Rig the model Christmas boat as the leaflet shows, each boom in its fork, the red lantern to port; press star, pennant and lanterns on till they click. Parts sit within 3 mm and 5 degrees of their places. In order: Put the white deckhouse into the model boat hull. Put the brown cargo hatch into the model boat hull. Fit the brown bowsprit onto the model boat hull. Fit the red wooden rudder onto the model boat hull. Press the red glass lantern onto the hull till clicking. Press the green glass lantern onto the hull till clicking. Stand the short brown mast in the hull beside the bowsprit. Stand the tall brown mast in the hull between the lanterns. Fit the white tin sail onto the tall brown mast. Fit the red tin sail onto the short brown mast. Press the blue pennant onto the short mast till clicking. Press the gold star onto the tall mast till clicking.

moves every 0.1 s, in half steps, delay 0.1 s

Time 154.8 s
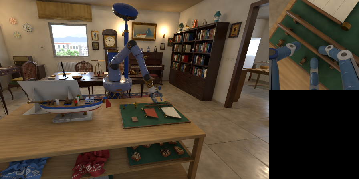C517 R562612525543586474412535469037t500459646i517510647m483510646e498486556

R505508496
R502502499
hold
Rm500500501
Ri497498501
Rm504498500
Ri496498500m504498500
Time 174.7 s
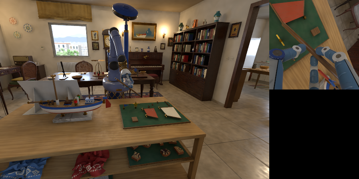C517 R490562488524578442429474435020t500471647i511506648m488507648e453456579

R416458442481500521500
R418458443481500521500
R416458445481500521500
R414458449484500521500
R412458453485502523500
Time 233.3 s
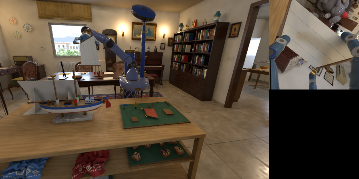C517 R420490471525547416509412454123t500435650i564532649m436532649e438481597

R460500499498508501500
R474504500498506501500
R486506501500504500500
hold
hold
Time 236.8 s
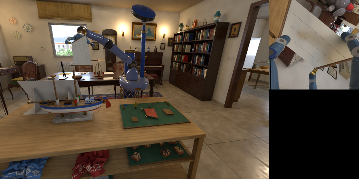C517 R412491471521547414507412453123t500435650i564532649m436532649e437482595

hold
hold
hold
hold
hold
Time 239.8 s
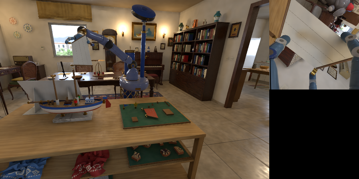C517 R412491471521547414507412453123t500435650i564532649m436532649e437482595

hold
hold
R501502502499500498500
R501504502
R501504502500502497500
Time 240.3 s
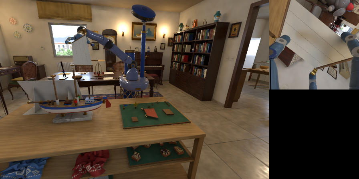C517 R412491470521547414506412454123t500435650i564532649m436532649e436482595

R503504500500502497500
R502504499500500497500
R502506499500500497500
R501508502
R501508504
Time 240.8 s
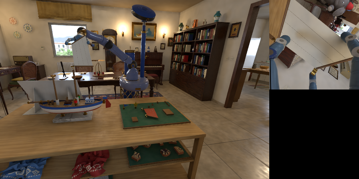C517 R413493469521547414504412453123t500435650i564532649m436532649e436483595

R501508504
R500510503
R500508503
R498506504
hold
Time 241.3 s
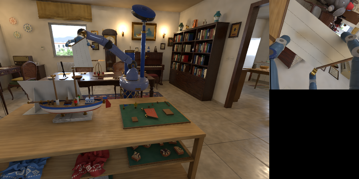C517 R413495469521547414504412453123t500435650i564532649m436532649e436483596

hold
R501500504
hold
hold
hold
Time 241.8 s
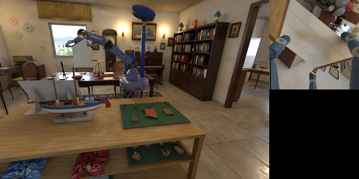C517 R412496469521547414504412453123t500435650i564532649m436532649e436483596

hold
hold
hold
R501500502
hold
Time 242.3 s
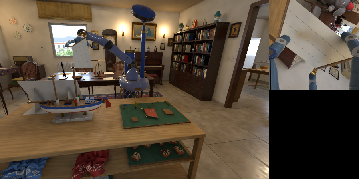C517 R412496469521547414504412453123t500435650i564532649m436532649e436483596

hold
R501502504
R501504504
R501504502
R500504503
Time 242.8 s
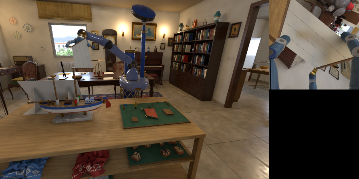C517 R413496469521547414504412453123t500435650i564532649m436532649e435483596

R500506503
hold
R501502504
hold
hold
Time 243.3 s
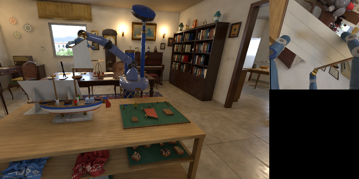C517 R413497469521547414504412453123t500435650i565532649m436533648e435483597

R500502503
hold
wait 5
R499518506
R499538506
R499546506
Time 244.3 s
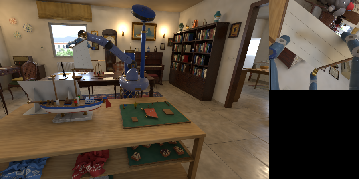C517 R413499469521547414504412453123t500435650i565532649m436533648e435484597

R499546508
R501546507
R499546506
R499548506
R501548507
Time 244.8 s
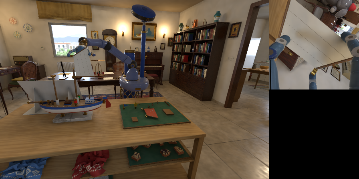C517 R413513470521547414504412453123t500435650i564532649m436532649e431488601

R499546508
R498546507
R499542506
R499534506
R499520506
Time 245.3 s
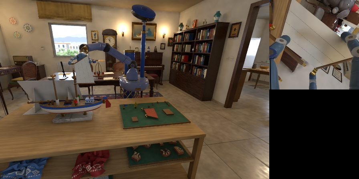C517 R412524471521547414504412453123t500435650i564532649m436532649e428491603

R501506504
hold
hold
hold
hold
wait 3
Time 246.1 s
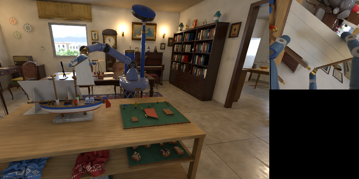C517 R412527471521547414504412453123t500435650i564532649m436532649e427492603

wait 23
R498502507
R498504510
R496506508
R498508504
R500510503
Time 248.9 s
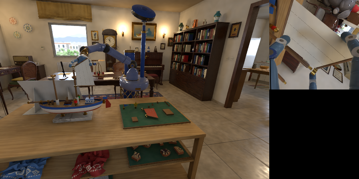C517 R412528472521547414504412453123t500435650i564532649m436532649e427493604

R500510503
R500510503
R500508503
hold
hold
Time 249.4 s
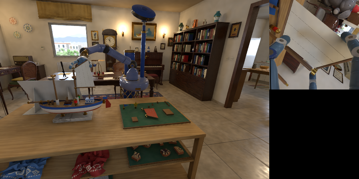C517 R412531472521547414504412453123t500435650i564532649m436532649e426494604

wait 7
R501502504
hold
R500502503
R500504503
R500506503
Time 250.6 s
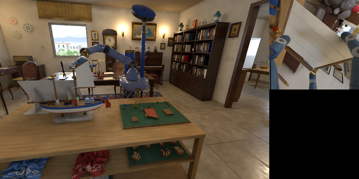C517 R412531472521547414504412453123t500435650i564532649m436532649e426494604

R500504503
R500504503
hold
hold
hold
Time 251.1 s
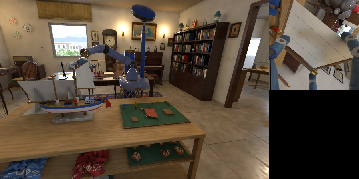C517 R412532472521547414504412453123t500435650i564532649m436532649e425495604

hold
R501518502
R500536500
R498540501
R500534503
R501518504
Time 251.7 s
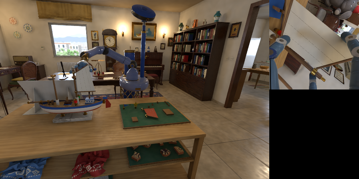C517 R412540472521547414504412453123t500435650i564532649m436532649e423499604

R500506503
hold
hold
hold
hold
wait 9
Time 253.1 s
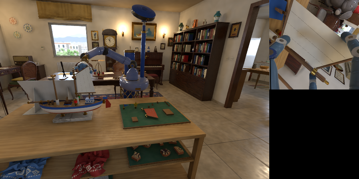C517 R412541472521547414504412453123t500435650i564532649m436532649e423499604

hold
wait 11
R501502502
R501508502500500497500
R501510502
R500510503
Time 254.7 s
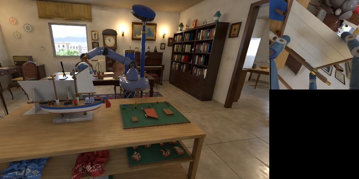C517 R412542471522547414503412453123t500435650i564532649m436532649e423500604

R500510503
R500512503
R500512503
R500510503
R500510503
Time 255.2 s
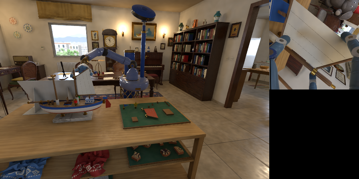C517 R412546471522547414503412453123t500435650i564532649m436532649e422501604

R500510503
R500510503
R500508503
hold
hold
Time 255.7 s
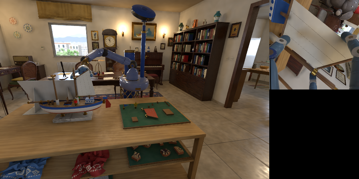C517 R412548472521547414503412453123t500435650i565532649m436533649e421503604

R500500503
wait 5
Rt500499500i488497503m512497503
Rt500494499i494500502m506501502
Rt500487498i502505500m497506500
Rt500485497i506507498m493507498
Ri506508497m493507497
Ri504505498m495504498
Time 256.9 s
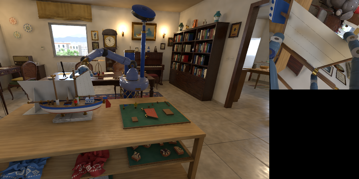C517 R412548472522547414503412453141t500421648i569538648m432539648e421503604

Rm498501499
hold
hold
hold
hold
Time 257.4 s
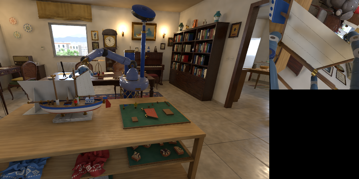C517 R412548472522547414503412453142t500418647i572541647m429541646e421503604

R495490519
R492482538
R491478549498498501500
R491478549500498503500
R494486531
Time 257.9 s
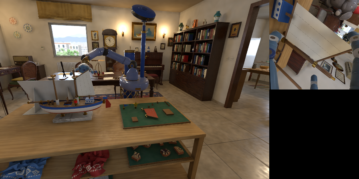C517 R410543480521547414504412453142t500418647i572541647m429541646e422500612

hold
hold
R500500503
hold
R512504505506498501500t500505500i495497500m505497500
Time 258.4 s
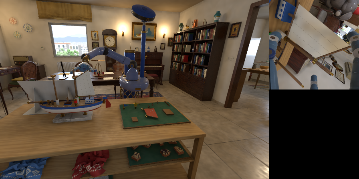C517 R410543482522547414504412453142t500418647i572541647m429541646e422499613

R533512512514494501500t500511500i490494500m510494500
R559520519527488504500t500511500i490494500m510494500
R581526527536484506500t500502501i499499501m502499501
R592530528542484507500t500503501i495497502m506497502
R598534528543484506500t500499499i498499499m502499499
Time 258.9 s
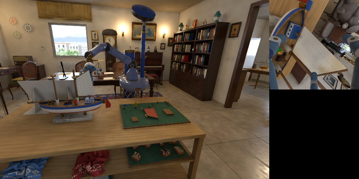C517 R427549487527568431514427433128t500428648i563536648m438536648e431485607

R598534528543484506500t500501499i499499499m502499499
R599534530542484507500t500502499i500500499
R599534530542486507500t500504501i497498501m504498501
R599534530542486507500t500501500i499500500m500501500
R600534527539486507500t500502500i496498500m504498500
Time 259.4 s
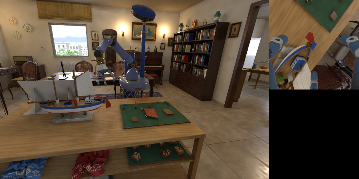C517 R454560495529589466528458414119t500432647i559534648m442533647e447474593

R600534524538486505500t500507501i491495501m509495501e537500431
R599536517538488505500t500500499i502501499m498501499e530514423
R598538503535488505500i504502499
R599540489532488505500
R598540474527492504500t500498500
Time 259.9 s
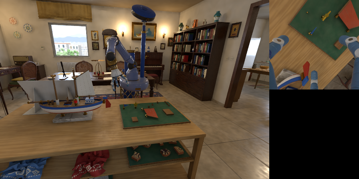C517 R481570498527596500539489409119t500432646i559534647m442534647e456476574

R596540463522496505500
R593538455519496508500m499500500
R590538449514498511500
R590538449513502515500
R590538449511504517500
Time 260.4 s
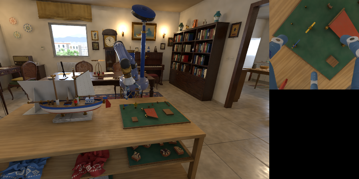C517 R505581486518597519541510409121t500431647i559534647m440534646e472491549

R590538449507506518500
R589540451501508520500
R589542453498512520500
R580546458495512519500
R564550468493510516500
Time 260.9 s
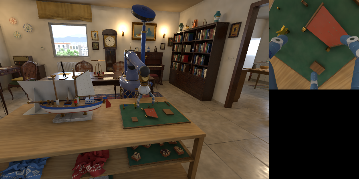C517 R527591474504597522532520407121t500431647i559534647m440534646e494506537

R544548482493508511500
R519544495
R504532502496502501500
R498514504
hold
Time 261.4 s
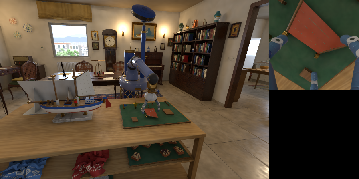C517 R535602471498598519526519405121t500431647i559534647m440534646e506519533

hold
hold
R498500504
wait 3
Rt500498500i500500501m506496501
Ri499500501m507496501
Ri499500501m507496501
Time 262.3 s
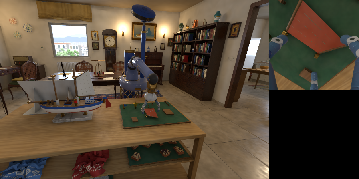C517 R535602470498598519526519405121t500431647i560534647m441534647e506518533

Ri501500501m505497500
Rm504498500
Ri502501500
Ri502502500m503499500
Ri502502500
Ri502502500
Ri503501500
Ri503501500
Ri503501500
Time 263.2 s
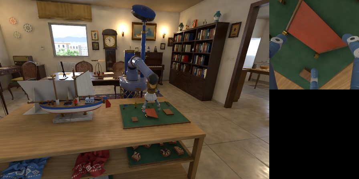C517 R535602470498598519526519405118t500429647i564537648m451528647e506518533

Ri503502500
Ri503502499
Ri503502499
Ri504502499
Ri503502499
Ri502502499
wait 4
R498514507
R498530510
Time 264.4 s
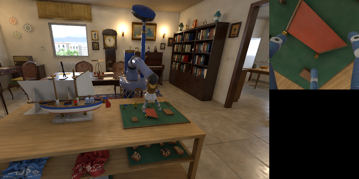C517 R535602470498598519526519405124t500429647i572542646m451528647e506518533

R498538510
R498536510
R498528510
R498520507e496526495
R499510506
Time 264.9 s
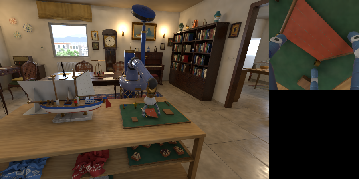C517 R534611472498598519526519405124t500429647i572542646m451528647e505522532

hold
hold
hold
Ri501500499m507496500
hold
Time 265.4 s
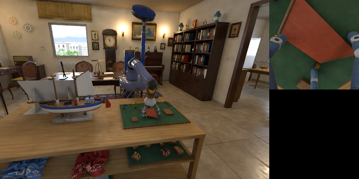C517 R534612472498598519526519405124t500429647i572542646m452528647e504522532

Ri500499500m507496500
Ri499499500m507496499
Ri498499500
Ri498499500
Ri498499500
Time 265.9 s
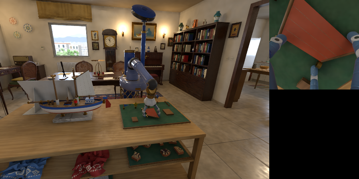C517 R534612472498598519526519405114t500429647i570540645m462522646e504522532

Ri497498501
Ri496498501m501499501
Rt500499500i495498501m502498501
Rm503498501
Ri496498501m504498500
Rm505499500
Rm506501499
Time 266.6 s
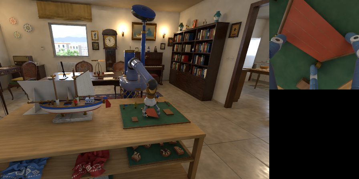C517 R534612472498598519526518405113t500428647i568539646m462520647e504522532

Rm506502499
hold
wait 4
Ri496500502m493504500
Ri496501502
Ri496501502m493504500
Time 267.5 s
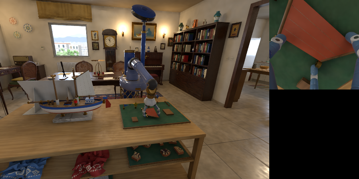C517 R534612472498598519526519405115t500428647i568539646m460523647e504522532

Rt500499500i496500502m494504500
Ri500500501m498501500
Ri503500500m501500500
Rt500501500i505500499m502499500
Rm501499500
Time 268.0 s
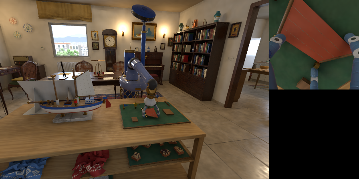C517 R534612472498598519526519405119t500427647i567540648m455526647e504522532

hold
Rt500501500
Rm499500500
hold
hold
R498500504
R497500505500498500500
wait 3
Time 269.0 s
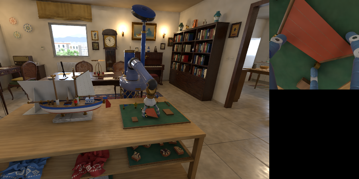C517 R534612472498598519527519405119t500429647i569540647m455526647e504522532

Ri500501499m506497500
hold
Ri500500499
Ri499499500
Ri498499500
Ri498499500
Ri497499500
Ri497498500m502499499
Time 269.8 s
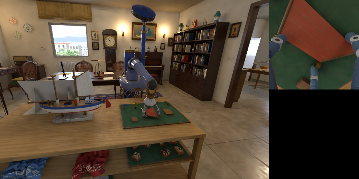C517 R534612472498598519526519405114t500429647i567539646m460523647e504522532

Ri496498501m503499499
Ri495497501
Ri493496502m504499499
hold
Rt500499500m506500499
Rm507501499
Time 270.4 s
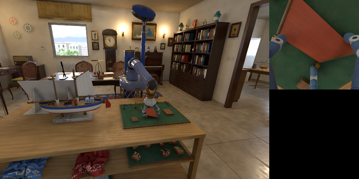C517 R534612472498598519526519405112t500429647i566537646m460522646e504522532

hold
hold
hold
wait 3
R499496506496500498500
R498492507490500498500
